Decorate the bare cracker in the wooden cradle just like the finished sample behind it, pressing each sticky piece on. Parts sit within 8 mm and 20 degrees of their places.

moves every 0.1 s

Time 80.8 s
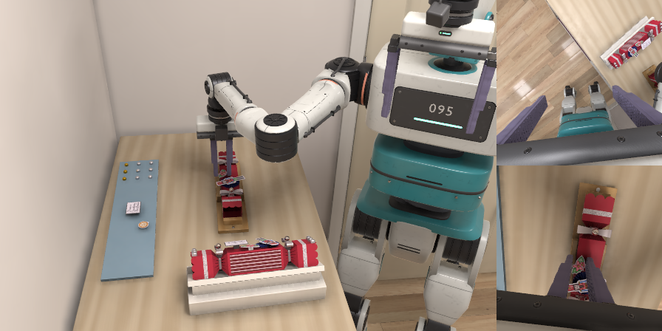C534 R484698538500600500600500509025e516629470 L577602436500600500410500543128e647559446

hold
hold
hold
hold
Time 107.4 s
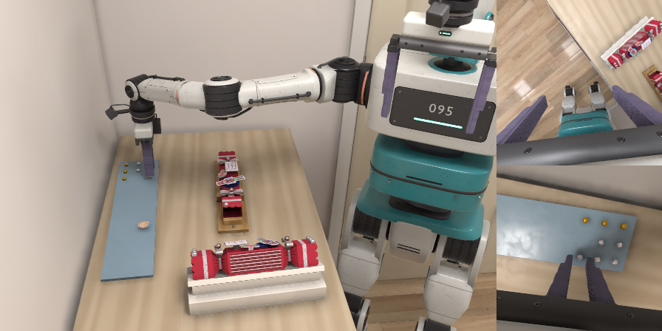C534 R430707554500600500488500599026e487624508 L577602436500600500410500543128e647559446

R500514501
R500510500
hold
hold
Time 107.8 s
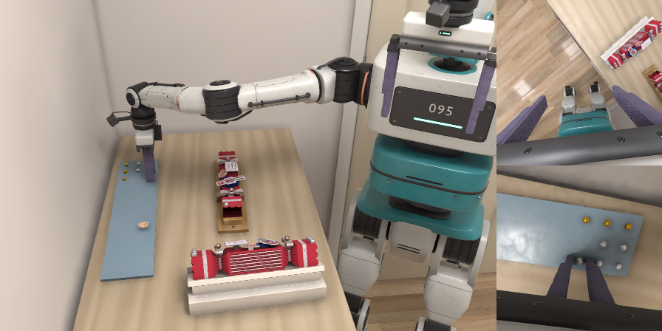C534 R430711554500600500488500599026e487626508 L577602436500600500410500543128e647559446

R500500500
R500500500500500500474
hold
hold
hold
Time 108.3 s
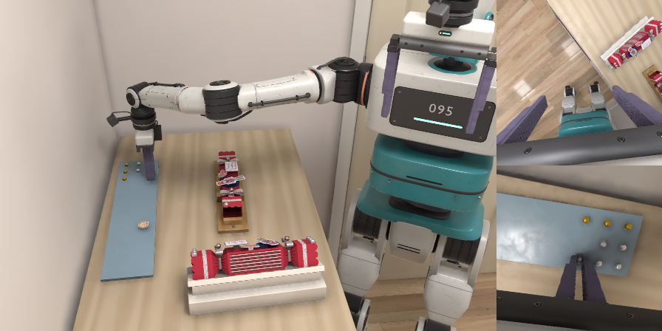C534 R430711554500600500488500599010e487626508 L577602436500600500410500543128e647559446

hold
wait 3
Re498493502
Re498484506
Re497477510
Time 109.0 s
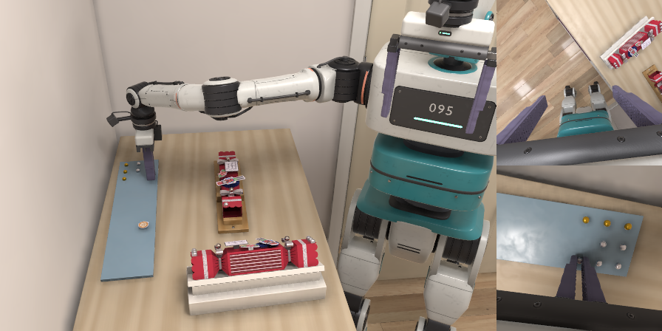C534 R430711554500600500488500599010e487623509 L577602436500600500410500543128e648559446

Re498476511
Re498477513
Re499478514
Re499481515
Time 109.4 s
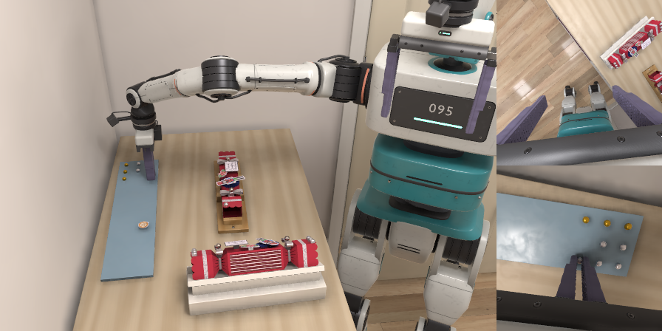C534 R430711554500600500488500599010e486613515 L577602436500600500410500543128e647559446

R500497500e499484514
R500489500
R501479499
R503469497
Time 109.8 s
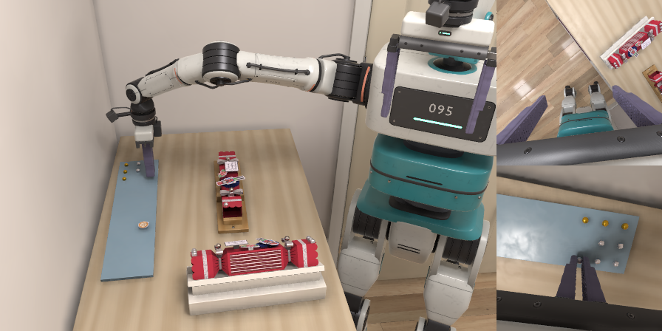C534 R430707554500600500488500599010e487606517 L577602436500600500410500543128e647559446

R511465491
R525467480e520467474
R537474470500501499500e527465466
R545484465500501499500e531470462
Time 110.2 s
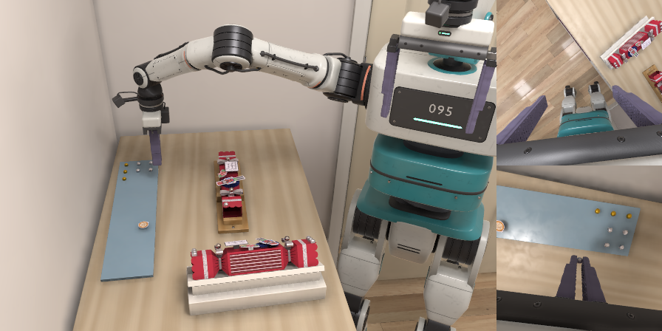C534 R439693546499600500489500599010e495593506 L577602436500600500410500543128e647560446

R548492463e534476462
R548495462e537479464
R548496461500501499500e539482467
R548496461e541484469
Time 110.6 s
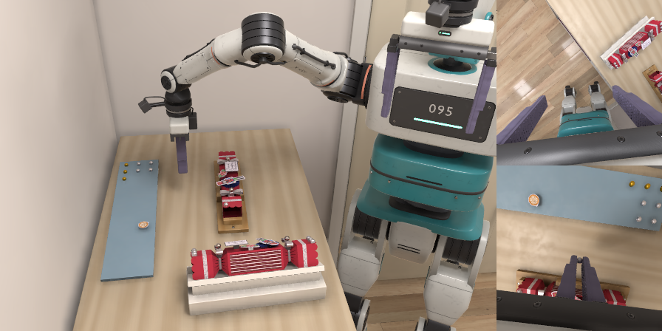C534 R460690530499600500490500599010e511583491 L577602436500600500410500543128e647559446

R547496461e544488471
R545496460e546491473
R544496462499501498500e547493477
R541496466e545495481
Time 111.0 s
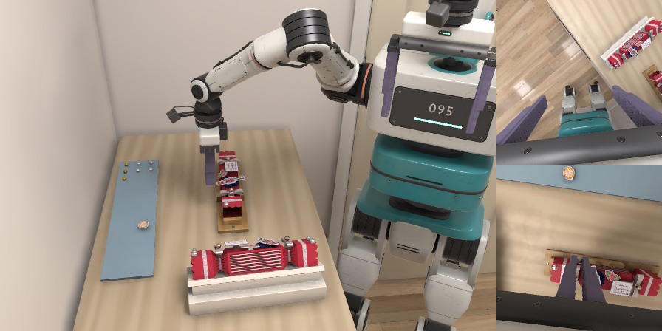C534 R479688513499600500490500600010e532578478 L577602436500600500410500543128e647559446

R536501472e539498486
R529509480500501499500e527501490
R520516487
R509520494
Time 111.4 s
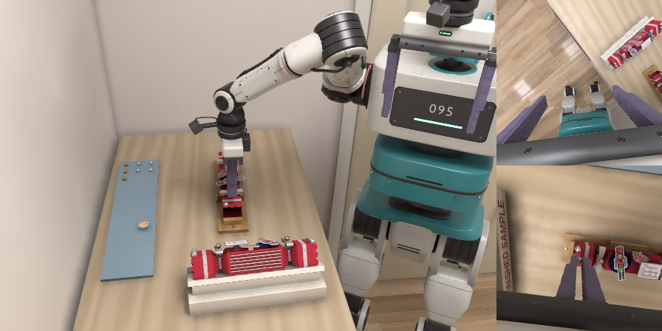C534 R492691504500600500492500600010e545578473 L577602436500600500410500543128e647560446

R502520499
R500515500
R500509500
R500504500
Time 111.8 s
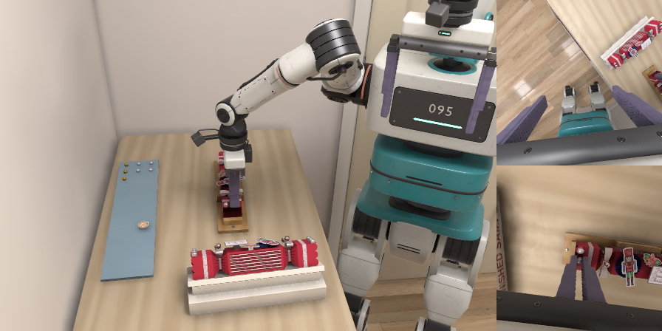C534 R493698503500600500492500600010e541581472 L577602436500600500410500543128e647559446

hold
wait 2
R500500500500500500510
hold
hold
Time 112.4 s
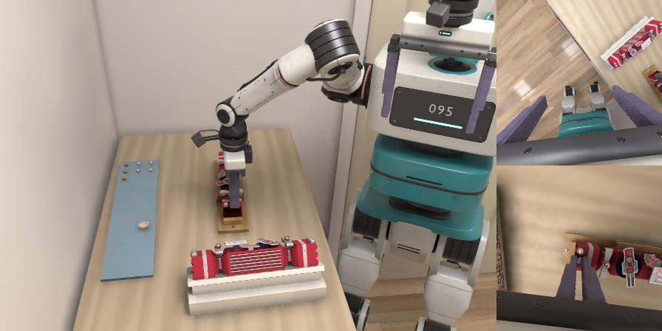C534 R493698503500600500492500600018e541581472 L577602436500600500410500543128e647559446

hold
hold
hold
R500492500
R499484501500500500506
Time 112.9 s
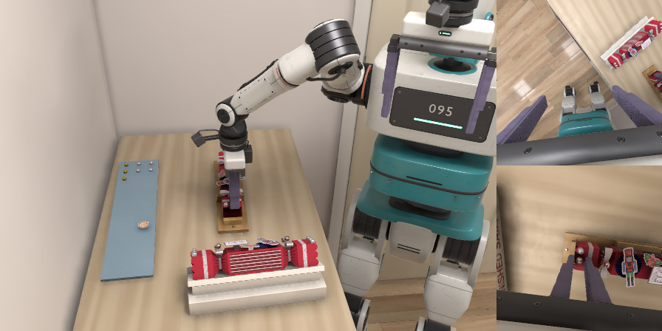C534 R493697503500600500492500600020e542581472 L577602436500600500410500543128e647560446

R493477504
R485476509
R470486520500499500500e473494513
R458500531e452500519
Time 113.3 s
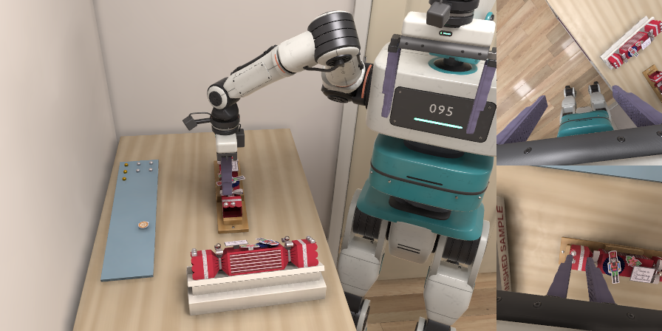C534 R486688508500600500491500600026e538578476 L578602436500600500410500543128e648559446

R454508538e445507523
R454508540e448511525
R454507540e451514527
R453508540500499501500e454517529
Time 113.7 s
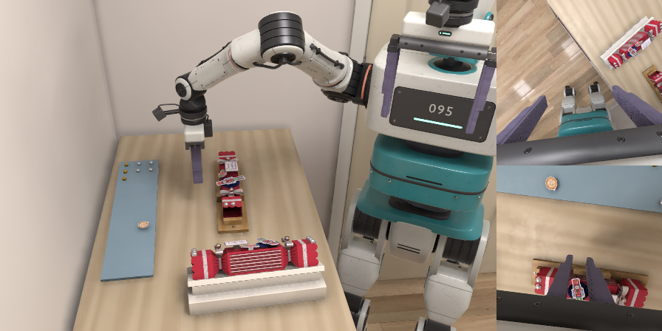C534 R466691525501600500491500600026e515582487 L577602436500600500410500543128e648559446

R452508539e458519531
R451508538e462521533
R452508537e465523535
R454507537501499501500e469524537
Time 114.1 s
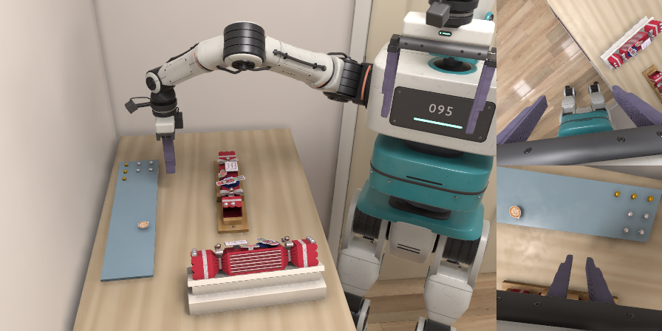C534 R445694542501600500490501600026e498592502 L577602436500600500410500543128e648559446

R456507534
R460507530
R466508526
R471510521
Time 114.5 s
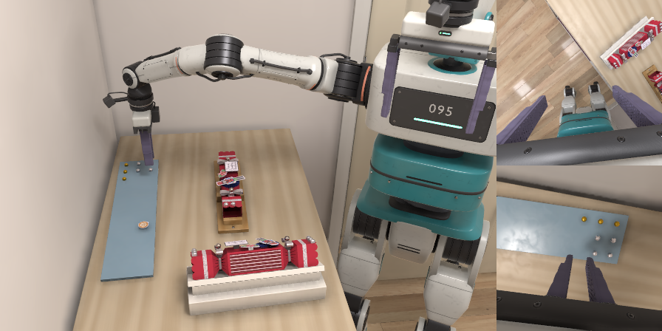C534 R429697556501600501489500599026e487604517 L577602436500600500410500543128e648559446

R476512516499499501500
R481511513
R487509509
R491506506
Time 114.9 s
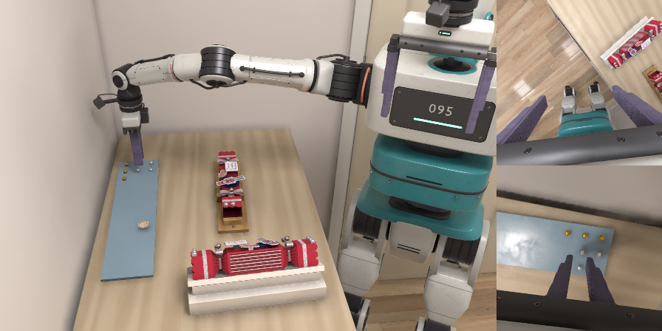C534 R421702562501600500488500599026e484613528 L577602436500600500410500543128e648559446

hold
R498501501500500501500
R499500499
hold
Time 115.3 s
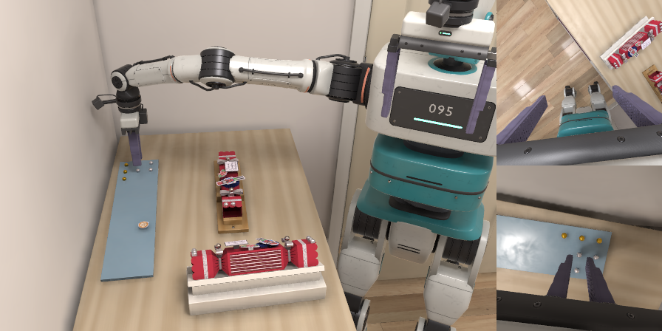C534 R419703563500600500488500599026e483615530 L577602436500600500410500543128e647559446

hold
R500505500
R499511500
R499516500e500507504
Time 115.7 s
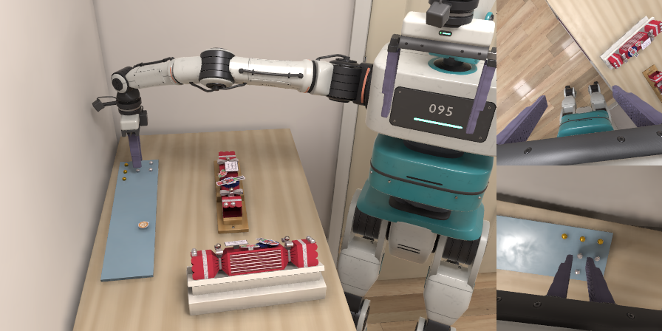C534 R419705563500600500488500599026e483616530 L577602436500600500410500543128e647559446

R500517500e500506504
R500513500
R500509500
R500505500
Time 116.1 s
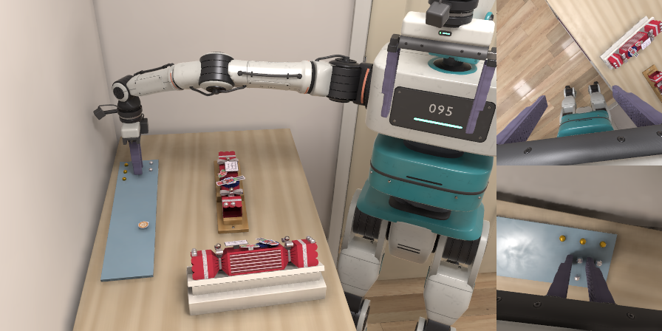C534 R419711563500600500488500599026e483619532 L577602436500600500410500543128e647559446

hold
hold
R500500500500500500474
hold
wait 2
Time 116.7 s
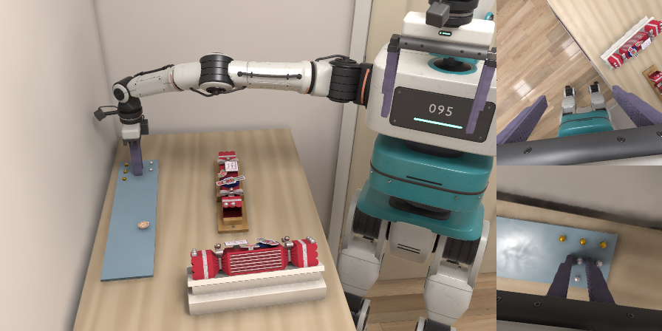C534 R419711563500600500488500599026e483619532 L577602436500600500410500543128e647559446

hold
hold
hold
hold
R500492500
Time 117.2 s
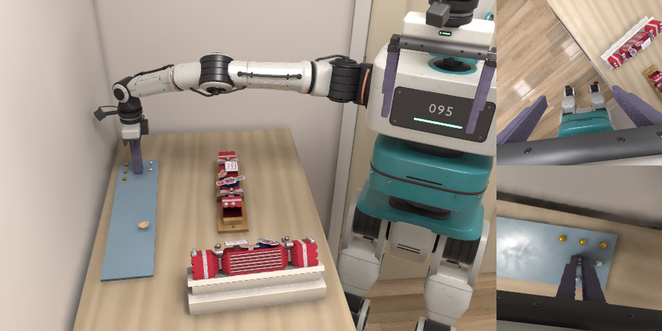C534 R419711563500600500488500599010e483619532 L577602436500600500410500543128e647559446

R500482500
R502472497
R507465494
R521466484e511462469
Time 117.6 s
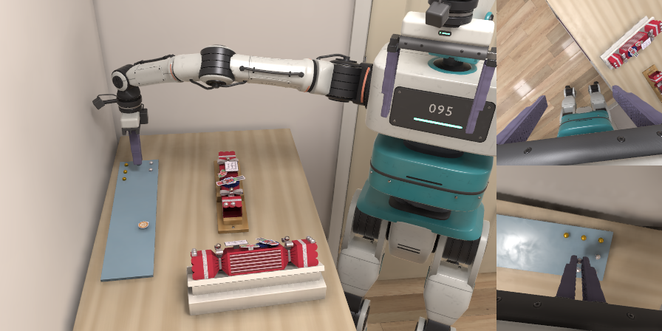C534 R420700561500600500488500599010e484611527 L577602436500600500410500543128e647559446

R535471474e518456457
R544480468e524459453
R549490465501501499500e528467453
R551496463e531472456
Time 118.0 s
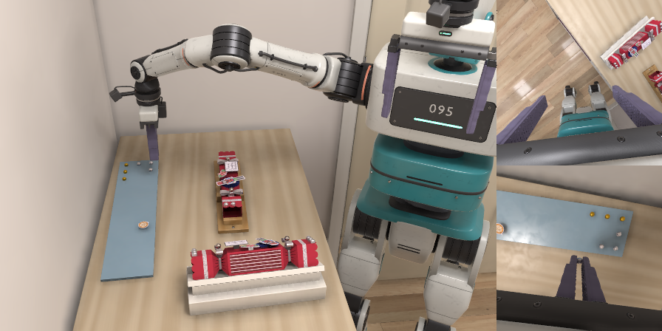C534 R438691548498600500489500599010e494593508 L577602436500600500410500543128e647559446

R551497462e533476460
R551497462e536479463
R551497461500501498500e539482465
R550497461e542484468
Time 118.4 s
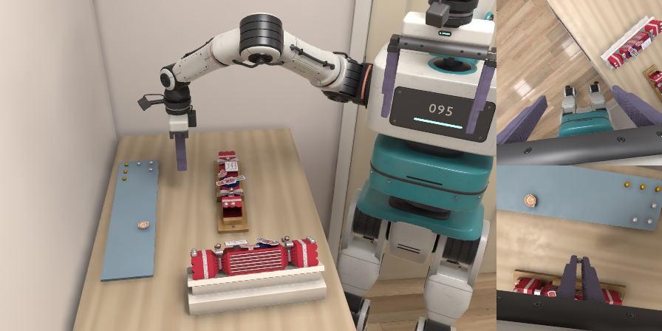C534 R459689532499600500490500599010e510583491 L577602436500600500410500543128e647559446

R549498460e545487469
R548498458500500499500e548490471
R545497458e550493473
R544497463e549496479
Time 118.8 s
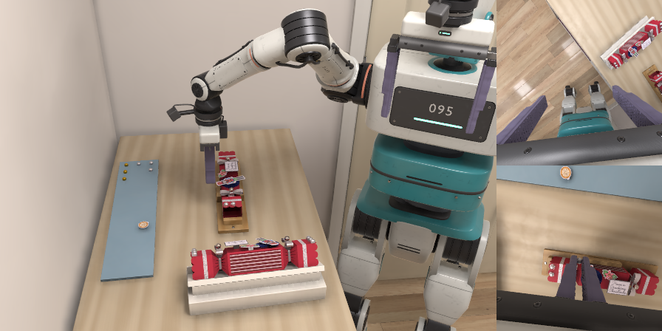C534 R479688514499600501491499600010e532578478 L577602436500600500410500543128e647559446

R542499469e546498484
R537505478499501499500e536500489
R530512486e522503493
R518519493e505505495
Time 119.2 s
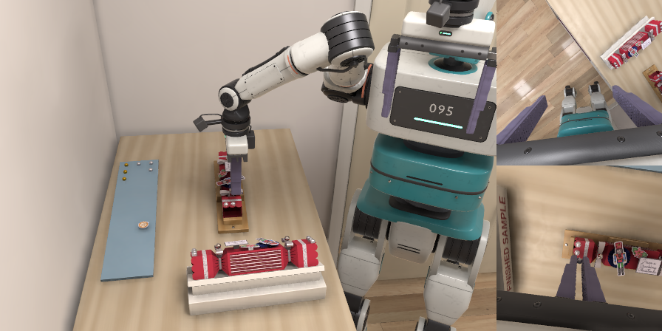C534 R495689504499600500492500600010e548578473 L577602436500600500410500543128e647559446

R507522497e492508496
R501519499500500499500e488507497
R500514500
R500507500
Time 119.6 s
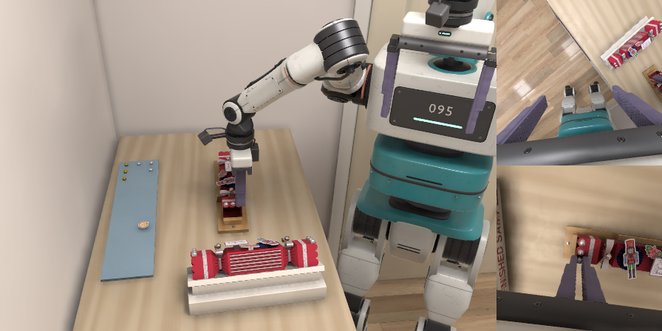C534 R497697503500600500492500600010e544581471 L577602436500600500410500543128e647559446

hold
hold
R500500500500500500510
hold
hold
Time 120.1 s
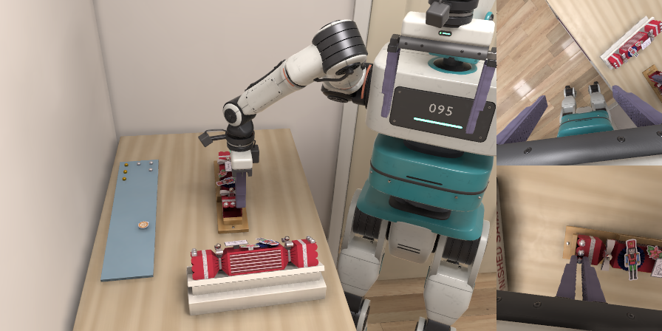C534 R497698503500600500492500600011e544581471 L577602436500600500410500543128e648559446

hold
hold
hold
R498494500
R496489500500500500480
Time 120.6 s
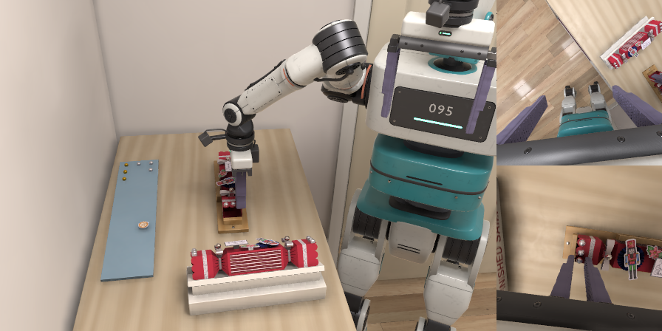C534 R496697503500600500492500600020e544581471 L577602436500600500410500543128e647559446

R497491500
hold
hold
hold
hold
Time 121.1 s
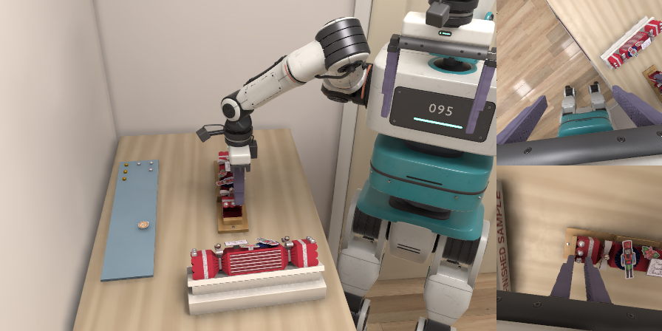C534 R496695503500600500492500600020e545580472 L577602436500600500410500543128e647559446

hold
hold
R500501500
R500503500
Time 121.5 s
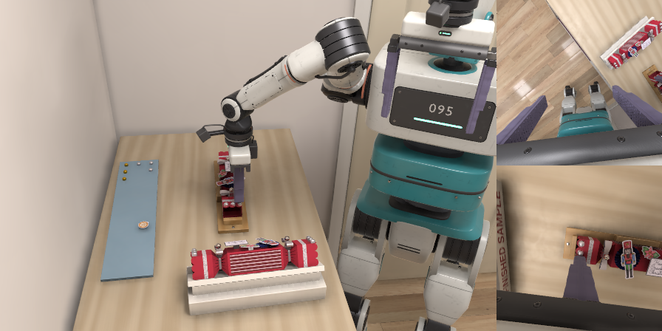C534 R496695503500600500492500600000e545580472 L577602436500600500410500543128e647559446

R500505500
R500505500
R500503500
hold
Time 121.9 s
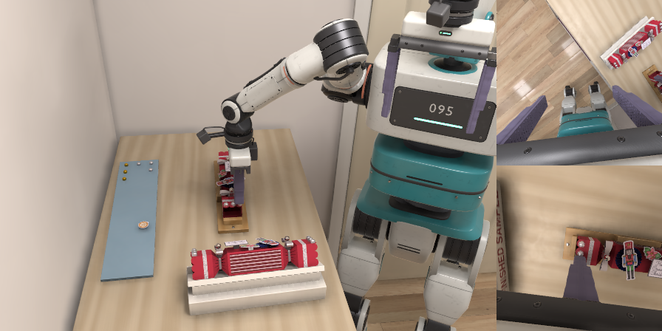C534 R496696503500600500492500600000e544581471 L578602436500600500410500543128e647559446

hold
R500499500
R499496500
R492496499
R486498499
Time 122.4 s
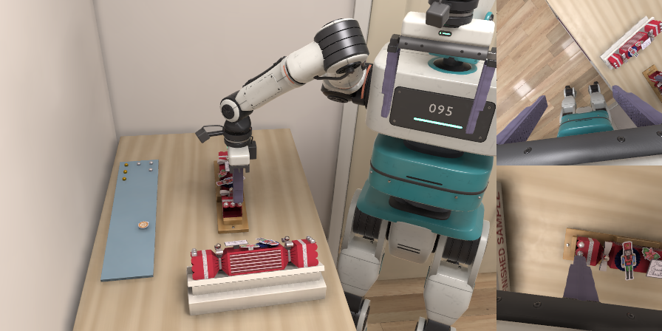C534 R494695503500600500491500600000e544581471 L577602436500600500410500543128e647559446

R489503500
R496505500
R500504500
R500502500
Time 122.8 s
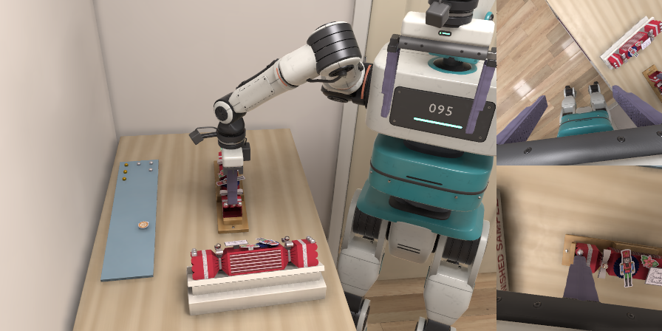C534 R491696503500600500492500600000e541582471 L577602436500600500410500543128e647559446

hold
hold
R500499500
R499496500
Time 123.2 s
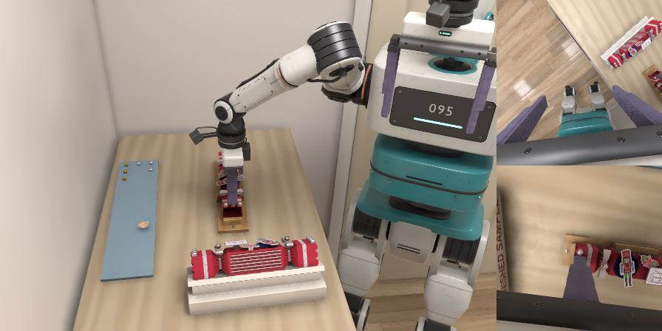C534 R491696503500600500492500600000e542582471 L577602436500600500410500543128e648559446

R492496499
R485499498e490501503
R488503499
R495504499
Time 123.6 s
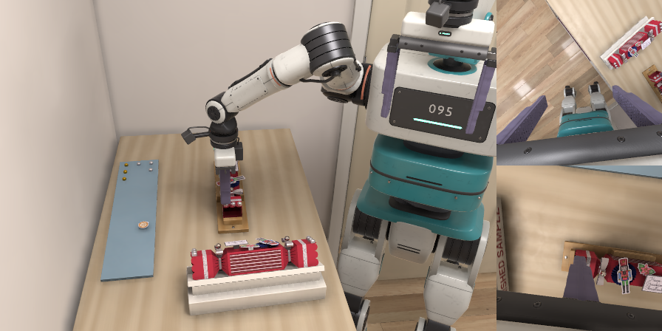C534 R487696503500600500492500600000e539582472 L577602436500600500410500543128e647560446

R500503499
R501503500
hold
hold
hold
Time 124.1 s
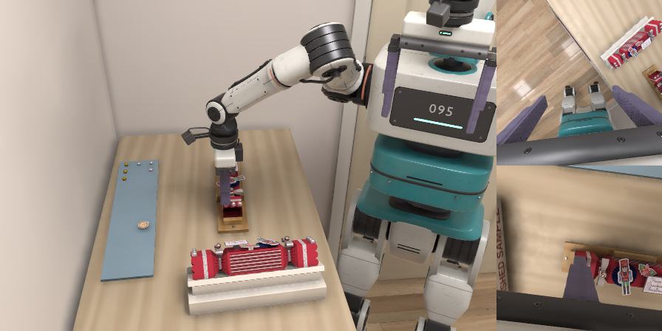C534 R487696503500600500492500600000e538583472 L577602436500600500410500543128e647560446

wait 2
R501495500
R499486502500500500526
R492480508500500500500
R483480516
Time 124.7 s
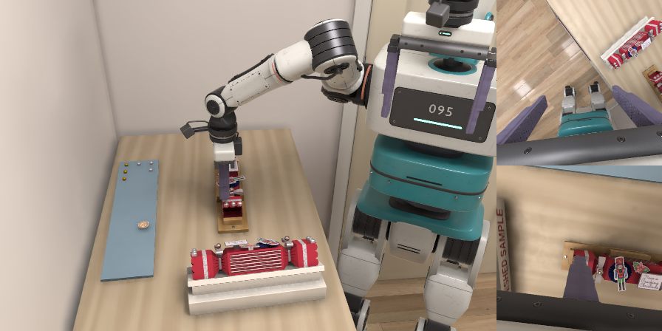C534 R486691504499600500492500600000e540581473 L577602436500600500410500543128e647560446

R471491528e467496516
R461503539500499500500e451501523
R457509544e446508527
R457509545e449512529
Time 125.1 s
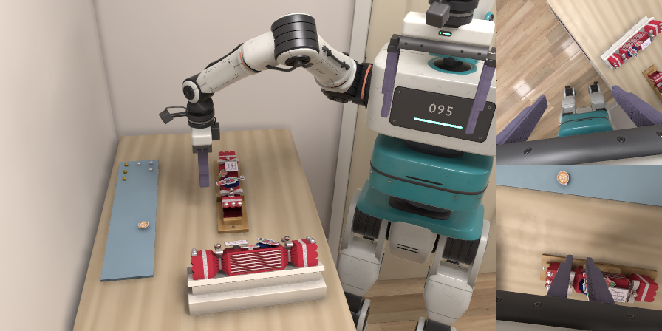C534 R471690519500600500491500600026e521581482 L577602436500600500410500543128e648559446

R456508544e453515531
R456508544501499501500e457517534
R456509544e461519536
R457509543500499501500
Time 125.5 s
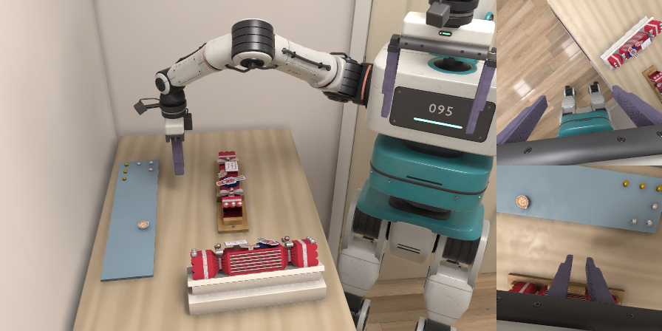C534 R452694539501600500490500599026e502589497 L577602436500600500410500543128e648559446

R459508540
R463507536
R468508531
R473510526500499501500e484519531
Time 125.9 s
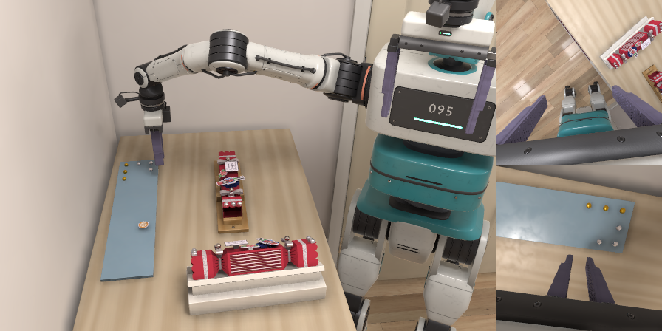C534 R436697555501600500489500599026e490599513 L577602436500600500410500543128e648559446

R478512520
R482511515
R487508510
R491506507
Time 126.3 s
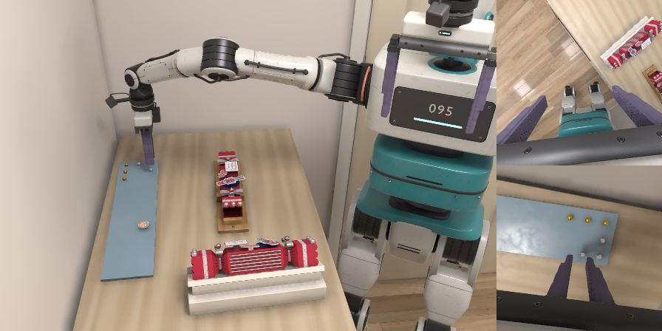C534 R429702563501600500488500599026e486607523 L577602436500600500410500543128e648559446

R495503504
hold
hold
hold
